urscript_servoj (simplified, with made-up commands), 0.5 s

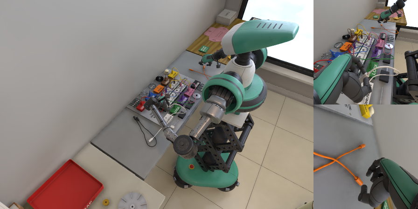R joints 33 101 -77 116 -4 -20 61, 361 -476 849, 19 -40 -90, 91 42 0, 14, tips 17 27 106, 17 67 108, 7 44 74, -10 40 66, -22 39 59. L joints 4 66 -15 116 106 -70 -20, 314 193 947, -48 -31 -82, -60 80 4, 2, tips 17 -34 106, 19 -57 108, 6 -45 63, -10 -43 55, -22 -42 51. Torso joints 323. Base. Camera -98 951 1942, 37 -55 -75, -83 -56 0
right: servoj([0.5723, 1.7562, -1.3420, 2.0237, -0.0710, -0.3412, 1.0605])
right: rq_move(218)
right: set_thumb([0.017, 0.027, 0.106])
right: set_index([0.017, 0.067, 0.108])
right: set_middle([0.007, 0.044, 0.074])
right: set_ring([-0.010, 0.040, 0.066])
right: set_little([-0.022, 0.039, 0.059])
left: servoj([0.0731, 1.1490, -0.2531, 2.0262, 1.8561, -1.2175, -0.3427])
left: rq_move(250)
left: set_thumb([0.017, -0.034, 0.106])
left: set_index([0.019, -0.057, 0.108])
left: set_middle([0.006, -0.045, 0.063])
left: set_ring([-0.010, -0.043, 0.055])
left: set_little([-0.022, -0.042, 0.051])
set_torso([0.323])
set_base([0.000, 0.000, 0.0000])

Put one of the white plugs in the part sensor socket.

right: servoj([0.5738, 1.7565, -1.3442, 2.0238, -0.0750, -0.3411, 1.0642])
right: rq_move(217)
right: set_middle([0.006, 0.044, 0.074])
right: set_ring([-0.010, 0.041, 0.065])
right: set_little([-0.021, 0.039, 0.059])
left: servoj([0.1145, 0.9590, -0.3522, 1.7316, 1.9500, -1.3506, -0.5635])
left: rq_move(255)
left: set_thumb([0.019, -0.043, 0.102])
left: set_index([0.020, -0.048, 0.102])
left: set_ring([-0.011, -0.042, 0.056])
